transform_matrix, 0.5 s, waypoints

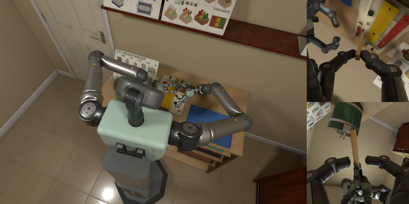R 513 -145 286, -8 89 -45, -90 -26 -36, 23, tips 0 -21 129, 23 102 129, 0 20 130, -23 102 129. L 484 -63 327, 50 -44 -75, -4 85 -53, 4, tips 0 13 145, 23 -93 137, 0 -9 147, -23 -88 140. Base. Camera -242 -132 1327, 52 10 -85, 24 -97 3
right matrix: 0.436 -0.897 -0.076 0.513 -0.372 -0.257 0.892 -0.145 -0.820 -0.360 -0.446 0.286; gripper: 0.023; thumb: 0.000 -0.021 0.129; index: 0.023 0.102 0.129; middle: 0.000 0.020 0.130; ring: -0.023 0.102 0.129
left matrix: -0.867 -0.043 0.496 0.484 -0.293 0.850 -0.438 -0.063 -0.403 -0.525 -0.750 0.327; gripper: 0.004; thumb: 0.000 0.013 0.145; index: 0.023 -0.093 0.137; middle: 0.000 -0.009 0.147; ring: -0.023 -0.088 0.140
base: 0.000 0.000 0.000

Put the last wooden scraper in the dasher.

right matrix: 0.398 -0.916 -0.054 0.484 -0.672 -0.332 0.662 -0.292 -0.624 -0.227 -0.747 0.227; index: 0.023 0.103 0.130; ring: -0.023 0.103 0.129
left matrix: -0.679 -0.592 0.434 0.469 -0.687 0.721 -0.090 0.098 -0.260 -0.359 -0.896 0.347; gripper: 0.000; thumb: 0.000 0.009 0.143; index: 0.023 -0.093 0.138; middle: 0.000 -0.003 0.143; ring: -0.023 -0.092 0.137
